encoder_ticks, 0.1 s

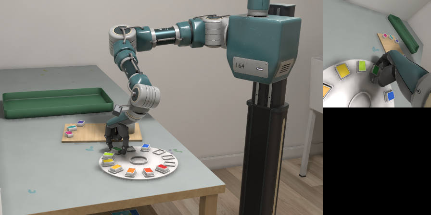R joints 84 40 -109 99 65 -102 153, 508 -222 24, -1 -1 -100, 0 -100 1, 25, tips 15 19 124, 15 75 125, 7 43 72, -9 41 64, -21 40 57. Torso joints 690. Base. Camera 1490 767 601, -74 -61 -30, -64 77 3
3009,2498,813,3175,2784,882,3788,25,15,19,124,15,75,125,7,43,72,-9,41,64,-21,40,57,690,0,0,2048

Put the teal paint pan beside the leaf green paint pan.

3010,2499,814,3176,2785,881,3788,26,15,19,124,15,74,125,7,44,73,-10,40,66,-21,40,59,690,0,0,2048
